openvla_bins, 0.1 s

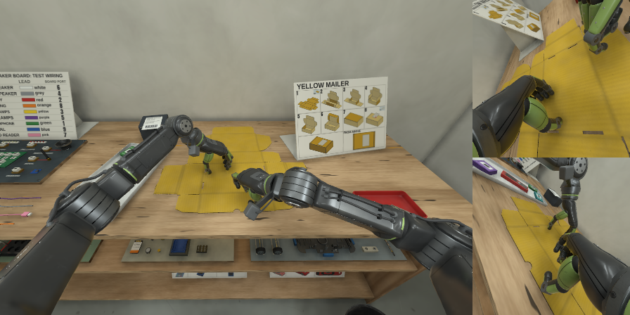R 23 118 564, -16 62 77, -58 -69 44, 29, tips 16 17 107, 16 78 107, 6 44 74, -10 40 66, -21 39 59. L -67 42 690, 0 77 64, -92 25 -29, 53, tips 15 -12 124, 21 -80 126, 4 -80 125, -12 -81 122, -27 -83 109. Base. Head 0 39. Camera 482, 0 -78 -63

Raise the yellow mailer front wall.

129 132 127 122 131 125 78 128 128 128 128 128 128 128 128 128 128 128 128 128 128 128 128 128 128 128 128 128 142 128 128 128 128 128 128 128 128 128 128 128 128 128 128 128 128 128 128 128 128
